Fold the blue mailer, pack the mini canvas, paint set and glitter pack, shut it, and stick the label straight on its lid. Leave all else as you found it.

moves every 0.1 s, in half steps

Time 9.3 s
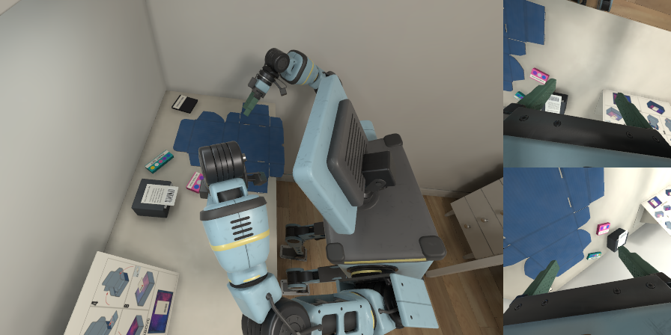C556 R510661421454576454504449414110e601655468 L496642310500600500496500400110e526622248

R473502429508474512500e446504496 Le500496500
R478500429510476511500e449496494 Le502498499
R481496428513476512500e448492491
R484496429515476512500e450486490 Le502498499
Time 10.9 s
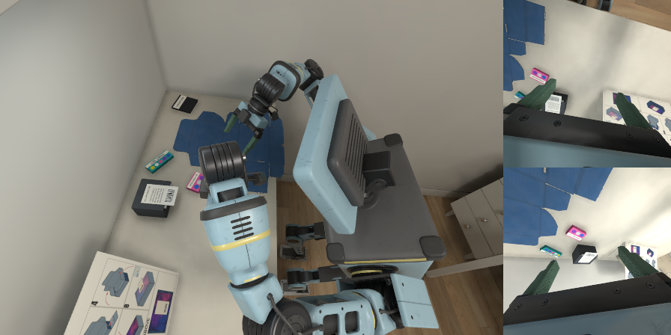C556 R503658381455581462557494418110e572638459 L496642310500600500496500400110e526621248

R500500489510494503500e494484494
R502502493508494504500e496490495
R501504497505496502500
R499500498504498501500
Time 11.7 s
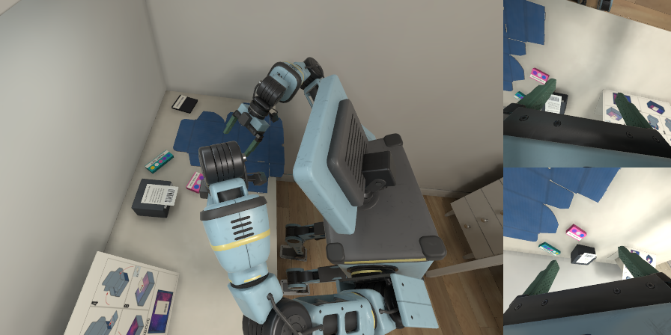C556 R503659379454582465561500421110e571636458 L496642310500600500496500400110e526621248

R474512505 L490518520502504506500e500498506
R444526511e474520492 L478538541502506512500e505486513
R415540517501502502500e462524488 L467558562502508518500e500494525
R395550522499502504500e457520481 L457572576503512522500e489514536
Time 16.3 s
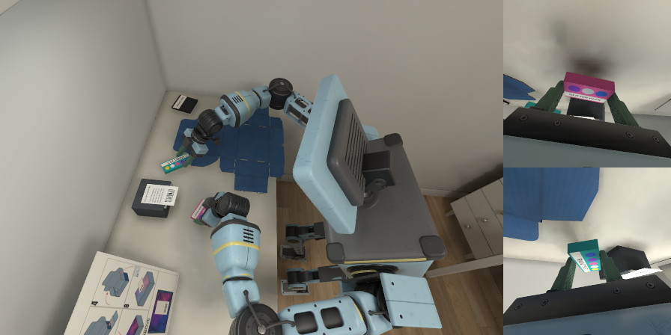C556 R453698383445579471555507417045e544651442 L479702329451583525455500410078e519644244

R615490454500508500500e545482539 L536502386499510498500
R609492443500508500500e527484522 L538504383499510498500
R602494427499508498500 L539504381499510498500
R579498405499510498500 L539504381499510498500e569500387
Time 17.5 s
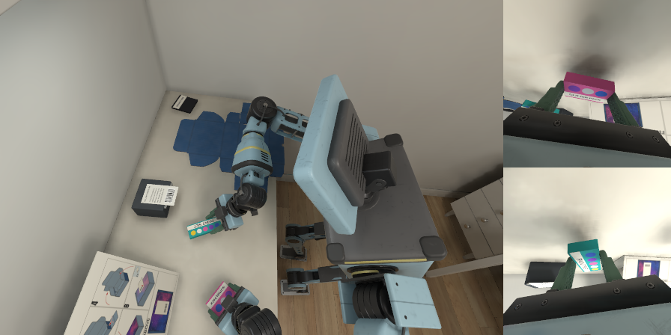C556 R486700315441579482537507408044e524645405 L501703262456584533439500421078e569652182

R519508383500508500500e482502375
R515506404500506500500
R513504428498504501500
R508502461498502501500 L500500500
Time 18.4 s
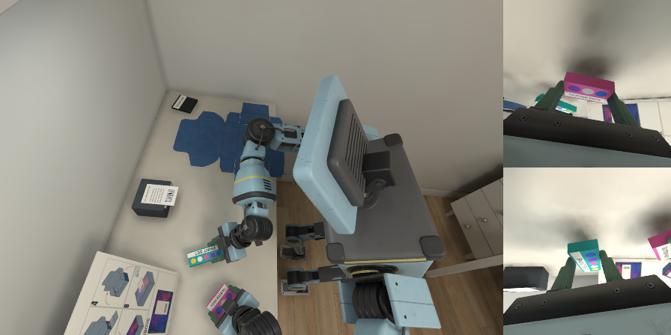C556 R489703296440579484533506406044e522648381 L501704262457584533439500421078e570653181

R500540500 L500540500
R500530500e499512492 L500530500
R502518499 L502518499
R500510500500500500522 L500510500500500500524
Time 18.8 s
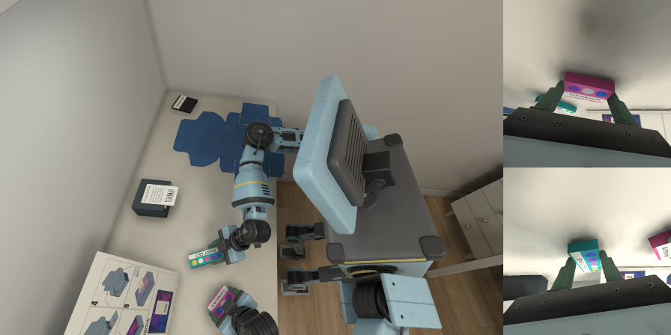C556 R489710296440579484533506406044e521651380 L501711262456584533439500421078e570655181

hold
hold
hold
R500498500 L500498500
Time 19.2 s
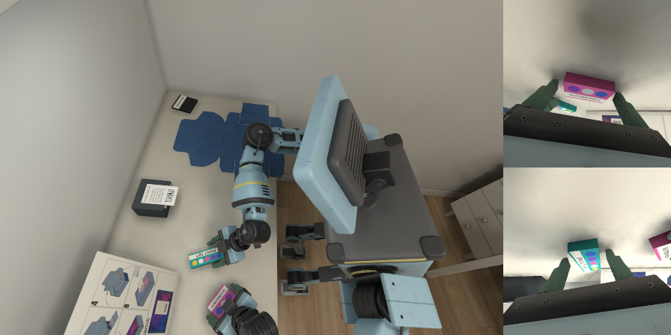C556 R489710296440579484533506406066e521652380 L501712262457584533439500421102e570655181

R500488500 L500488500
R500474500 L500474500
R500456500 L502456499
R503446508 L501444502499498498500
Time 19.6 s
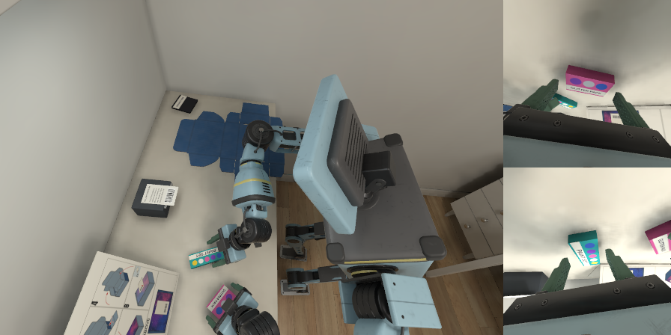C556 R489705296440579484533506406066e522649380 L501706262457584533439500421102e570654181

R512458540502504493500e502470537 L493446509496488489500e470466517
R523482579500510483500e502478567 L484456516493478479500
R530492610501514478500 L478464522491474475500
R536492623502514476500 L479468524491472474500
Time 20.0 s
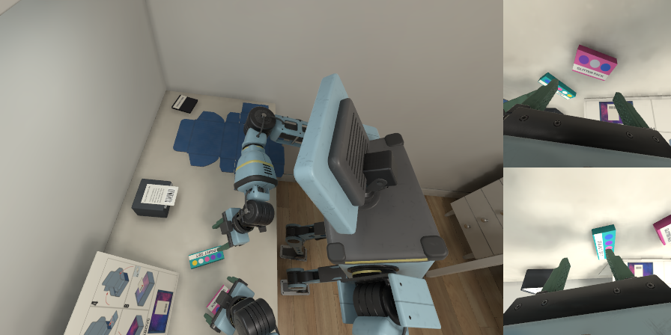C556 R494699311447584488528504404066e523644394 L498696264464590524450503413102e561645187

R540496626502514474500 L479468524489472474500
R538498627502514474500 L478466527489472474500
R537504631502516474500 L475470532491472474500
R535510632502516474500 L472472535491472474500
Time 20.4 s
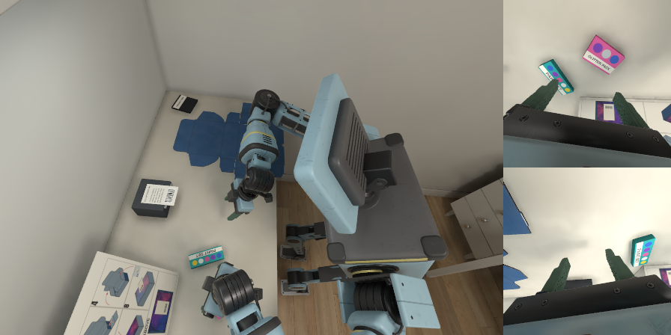C556 R502698338462592493518500402066e529646418 L493690270478597511471504405102e547637199

R533514632503514473500e561498608 L471474538491472474500e463480540
R531518631503514473500e567498602 L473476539491472475500e448474575
R532518629502516474500e573510595 L476480534490476478500e457474570
R533518631502516474500e581514588 L480482528492482482500
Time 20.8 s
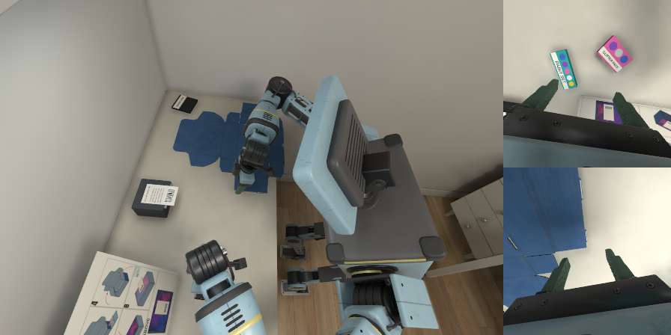C556 R509701366479598497507499400066e543647440 L487684278495600502491502400102e535631214

R532520629502514474500 L490494514496490489500
R529516621502514476500
R526512599502510480500
R520510576503508484500
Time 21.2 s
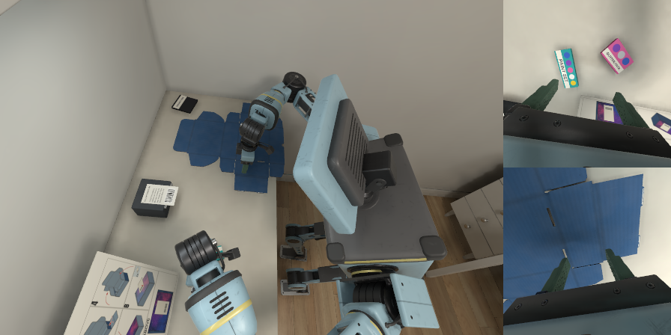C556 R515705391496600499498499400066e560651455 L486683280500600500496500400102e533630218

R510506541
R501502515501502496500
hold
R499500498
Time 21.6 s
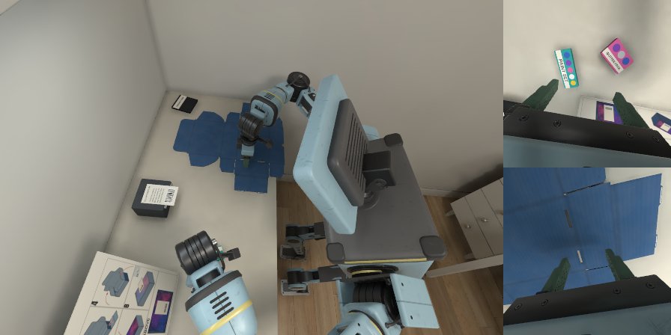C556 R516706396501600499496499400066e563652457 L486683280500600500495500400102e533630218

hold
hold
R500520500
R500538500
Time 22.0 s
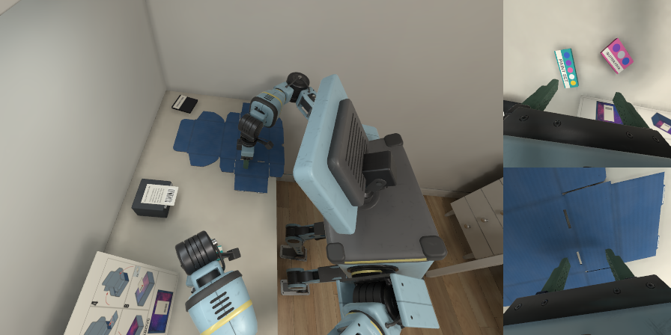C556 R516708396501600500496500400066e563653457 L486683280500600500495500400102e533630218

R500536500
R500524500
R500514500
R499508498
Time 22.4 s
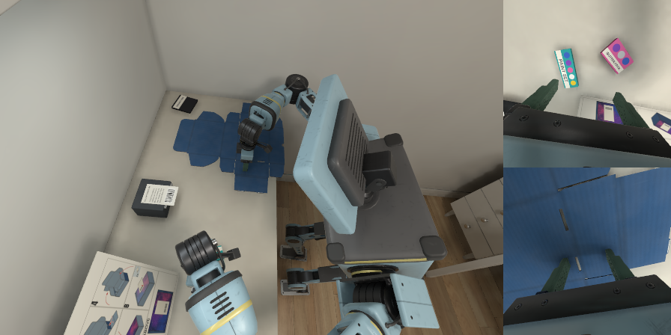C556 R516713396501600500496500400066e563655457 L486683280500600500495500400102e533630218

R497506492500502500500
R493506481500504500500e481494488
R489506462500508500500e467490480
R483506445500510500500
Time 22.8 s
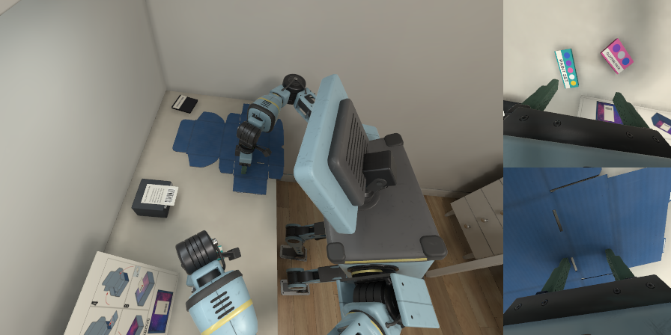C556 R515713391500600500492500400066e559654455 L486683280500600500495500400102e533630218

R478506431500512500500
R476506424500514500500
R476506419500516500500
R474506418500516500500
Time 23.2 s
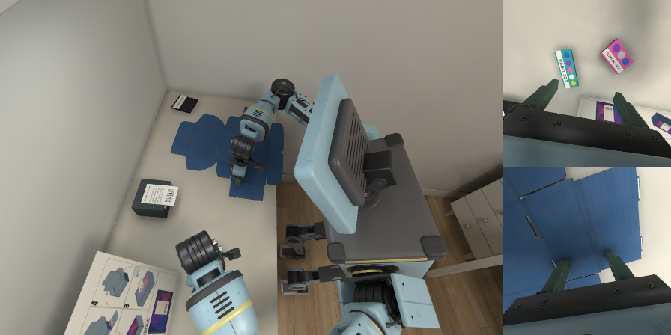C556 R510713375500600500481500402066e547654445 L486683280500600500495500400102e533630218

R474506418500516500500e442494436
R475506422500514500500
R478506429500514500500
R481506439500512500500
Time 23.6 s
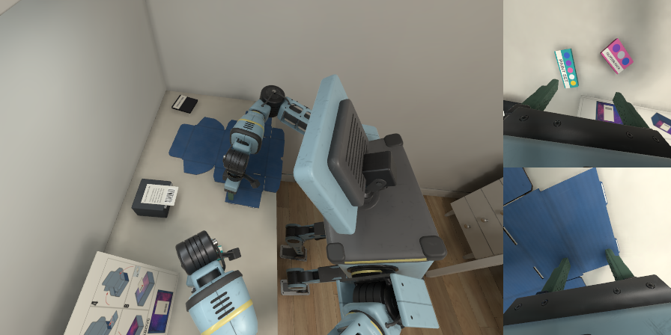C556 R505713359500600499470499404066e535653431 L486683280500600500495500400102e533630218

R485506450500510500500
R489506463502506499500
R493506479
R498504494
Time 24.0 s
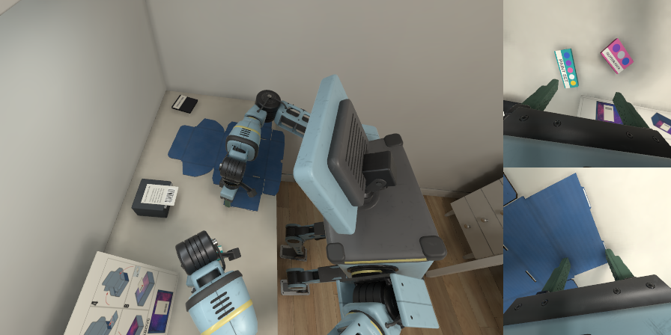C556 R503713353500600500467500406066e531653424 L486683280500600500495500400102e533630218

R498494501499500498500
R499476503
R497446510500496500500e506468504
R493426522501490502500e512456515
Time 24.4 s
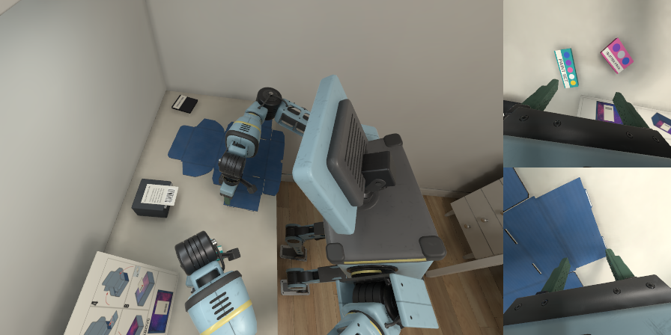C556 R502705354500600500469500405066e531650425 L486683280500600500495500400102e533630218

R485430548500486500500
R477442574499486498500
R471450588500486500500
R470454591500488500500
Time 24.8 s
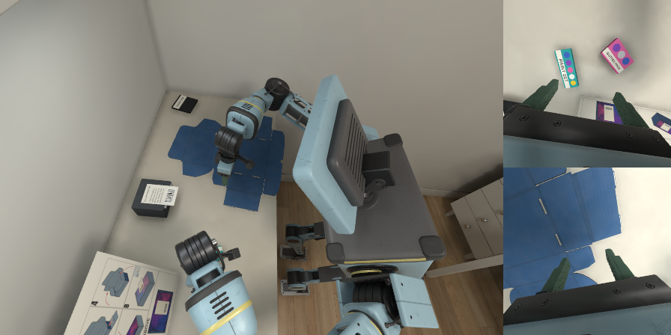C556 R497693370500600500479500402066e538645433 L486683280500600500495500400102e533630218

R473458592500488500500
R473460588500488500500e531488534
R476466576500488500500e526484525
R480472558502492499500e519490517
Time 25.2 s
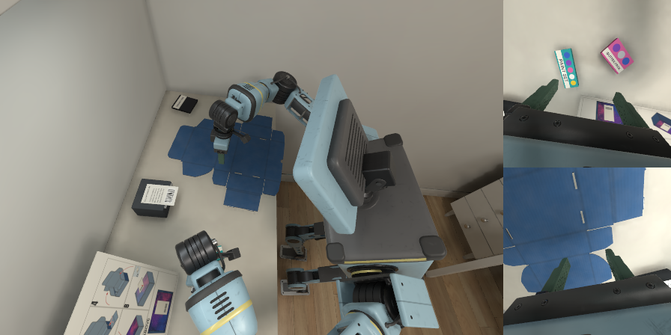C556 R492685387500600499487499401066e545643441 L486683280500600500495500400102e533630218

R490486533502496499500
R498496511
hold
hold
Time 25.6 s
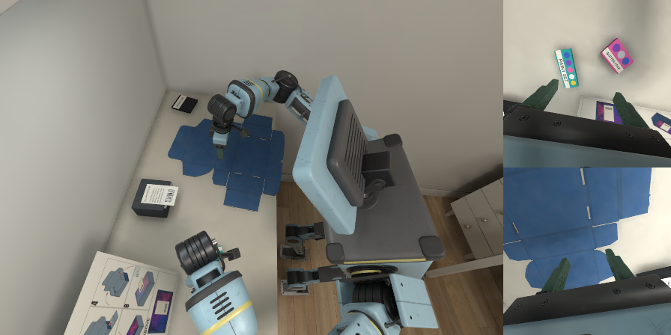C556 R491683390500600500488500401066e546643442 L486683280500600500495500400102e533630218

R512504521500512500500
R525508548500526500500
R540512577500538500500
R549514593500546500500
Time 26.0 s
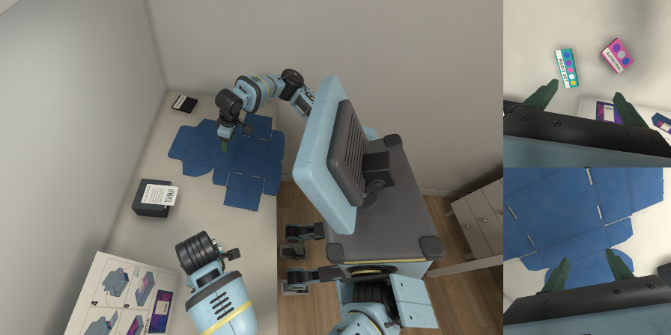C556 R497685402500600500468500405066e553644449 L486683280500600500495500400102e533630218

R554516602500552500500
R558516605502554499500e592518557
R558516605502552499500e593514548
R556516606500552500500
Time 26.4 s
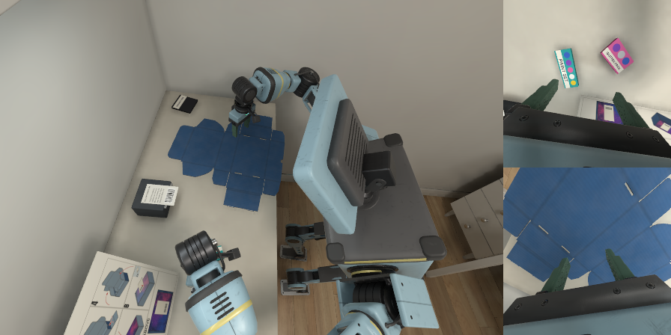C556 R510689425500600500434500425066e572649461 L486683280500600500495500400102e533630218

R556518606500554500500
R558516607502554499500
R556516607502552499500
R556518607499552498500
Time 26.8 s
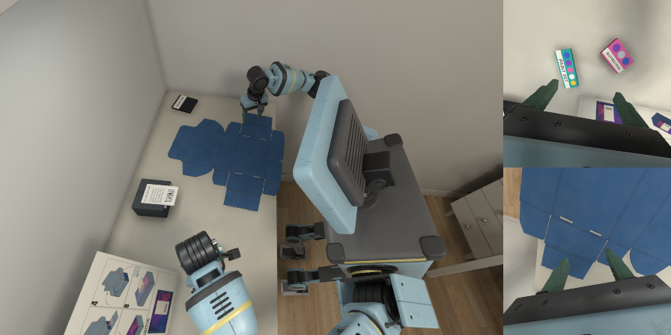C556 R522693448500600500410500457066e592654467 L486683280500600500495500400102e533630218

R554522606499550498500
R549528606502550499500
R542540602502554499500
R534548592502554499500
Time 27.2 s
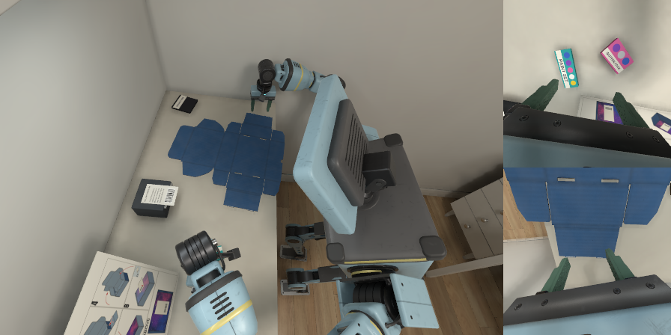C556 R532700470500600499400500495066e606658469 L486683280500600500495500400102e533630218

R521548573502546499500
R511544551502534499500
R505540526
R503538508500504500500e504510501 Le500500500
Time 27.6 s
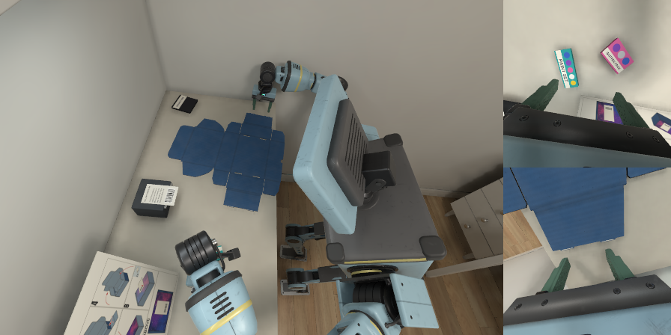C556 R534709479501600500401501515066e610659468 L486683280500600500495500400102e533630218

R500530500
R497520497501500502500
R498514494
R500510494
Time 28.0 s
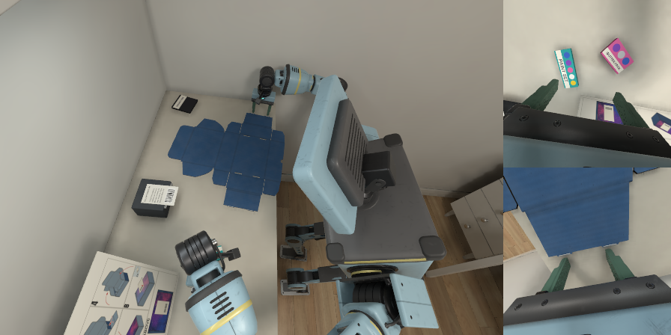C556 R534714478500600500401500516066e610660468 L486683280500600500495500400102e533630218

R499506490
R500504487
R498504488
hold
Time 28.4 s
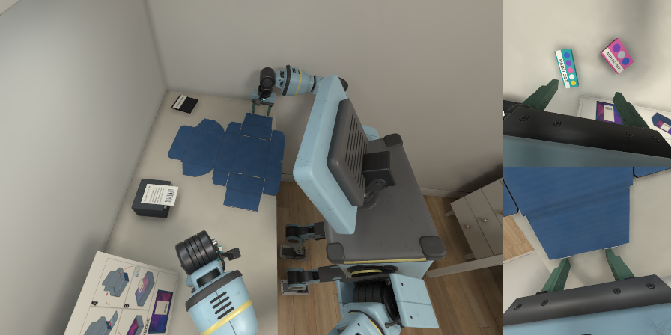C556 R534714477499600500401499517066e611660468 L486683280500600500495500400102e533630218

hold
hold
R500504489
R502504480499500498500
R507504472499502498500
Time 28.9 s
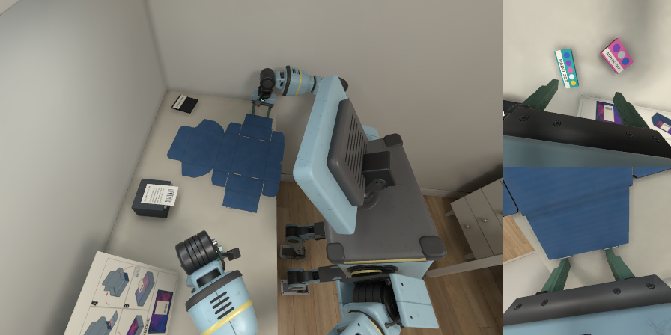C556 R534714475499600501402499517067e611660468 L486683280500600500495500400102e533630218

R513504464499504498500
R517504456499506498500
R518504447499508498500
R518504443499508498500
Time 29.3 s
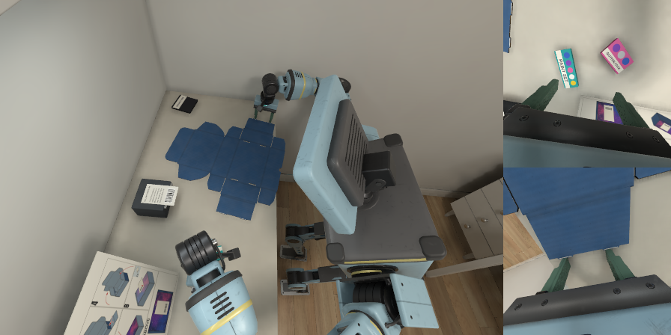C556 R537714466499600501403499523067e614660468 L486683280500600500495500400102e533630218

R520504442497508499500
R519504440497510499500
R520504442497510497500
R516504450497508499500e506508498 Le500500500
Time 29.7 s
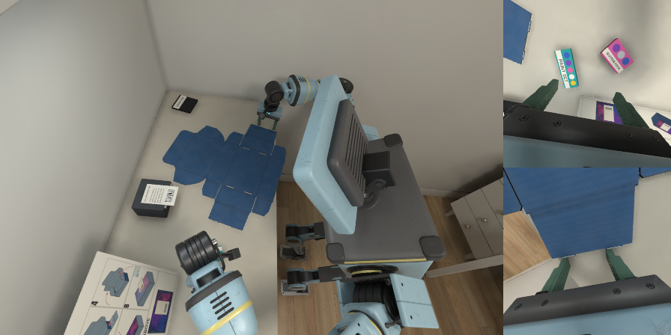C556 R542714454500600501405500530067e617660468 L486683280500600500495500400102e533630218

R514504455497506499500
R510504463497504499500
R508504474499502498500
R506502487499502498500
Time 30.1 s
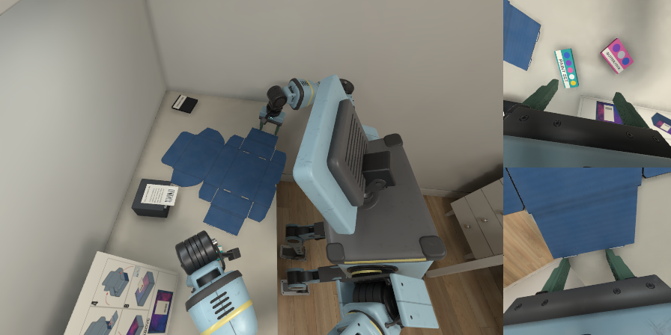C556 R544714447499600501406499534067e618661467 L486683280500600500495500400102e533630218

R504498499
R503484508
R502466512497494499500
R499446504500478500500
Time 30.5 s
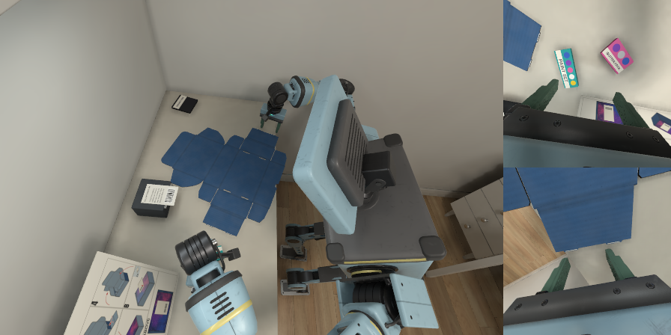C556 R544709448500600500405500531066e618661467 L486683280500600500495500400102e533630218

R490434491500460500460
R472436474500444500460
R453446461500436500460
R435462448500434500460
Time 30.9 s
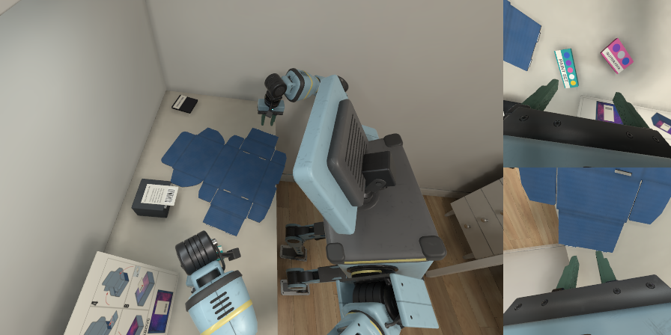C556 R537696442500600500401500489025e610659468 L486683280500600500495500400102e533630218

R421476438499434498467
R416484434497434499500
R416484434498436501500e397470483 Le500500500
R416484434500436500500
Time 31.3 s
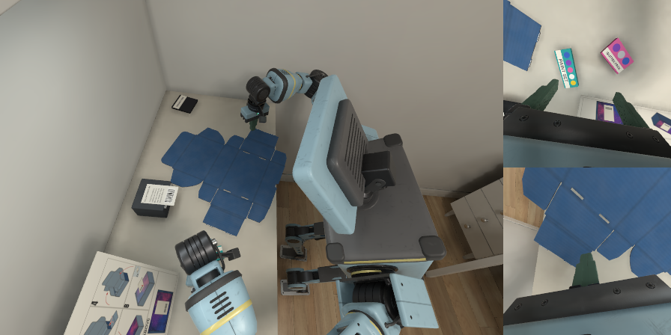C556 R519692428501600500418500443000e587653466 L486683280500600500495500400102e533630218

R416482436501434502500
R416486434498432501500
R416484436498434501500
R420484439498438501500e415480451
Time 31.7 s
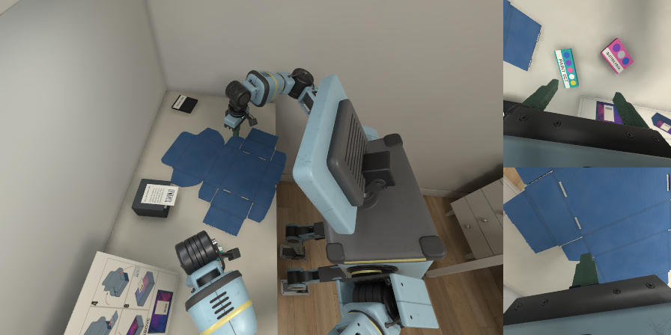C556 R501688414501600500455500411000e565648458 L486683280500600500495500400102e533630218

R425486442499442503500e423480448
R441488453501454502500e443482456
R459492468501466502500e459494468
R477496483501482502500e476498481
